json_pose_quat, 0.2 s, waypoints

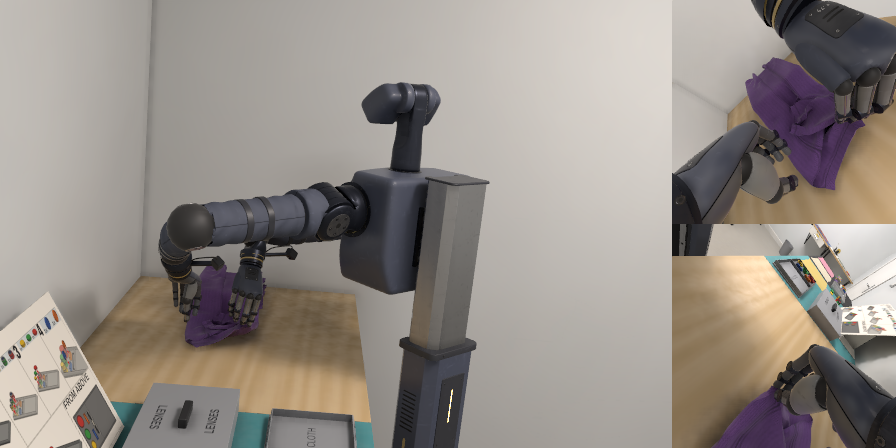R 319 230 867, 12 9 -99, -84 54 -5, 0, tips 14 40 124, 22 51 125, 4 49 126, -13 47 122, -28 49 109. L 412 342 874, 2 -2 -100, -67 74 -3, 29, tips 15 -24 125, 22 -69 126, 4 -67 126, -13 -68 122, -28 -70 110. Base. Camera -1165 1350 1536, 71 -67 -21, -67 -74 9
{"right": {"position": [0.319, 0.230, 0.867], "rotation": [0.075, -0.478, 0.875, 0.010], "gripper": 0.000, "thumb": [0.014, 0.040, 0.124], "index": [0.022, 0.051, 0.125], "middle": [0.004, 0.049, 0.126], "ring": [-0.013, 0.047, 0.122], "little": [-0.028, 0.049, 0.109]}, "left": {"position": [0.412, 0.342, 0.874], "rotation": [0.006, -0.358, 0.934, -0.014], "gripper": 0.029, "thumb": [0.015, -0.024, 0.125], "index": [0.022, -0.069, 0.126], "middle": [0.004, -0.067, 0.126], "ring": [-0.013, -0.068, 0.122], "little": [-0.028, -0.070, 0.110]}, "base": [0.000, 0.000, 0.000]}

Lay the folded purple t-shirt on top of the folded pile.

{"right": {"position": [0.318, 0.231, 0.856], "rotation": [0.078, -0.481, 0.873, 0.019], "thumb": [0.017, 0.060, 0.116], "index": [0.020, 0.040, 0.121], "middle": [0.005, 0.044, 0.122]}, "left": {"position": [0.412, 0.339, 0.868], "rotation": [0.003, -0.358, 0.934, -0.009], "gripper": 0.037, "thumb": [0.015, -0.021, 0.125], "index": [0.021, -0.072, 0.125], "middle": [0.004, -0.073, 0.125], "ring": [-0.013, -0.072, 0.121], "little": [-0.027, -0.075, 0.109]}, "base": [0.000, 0.000, -0.001]}
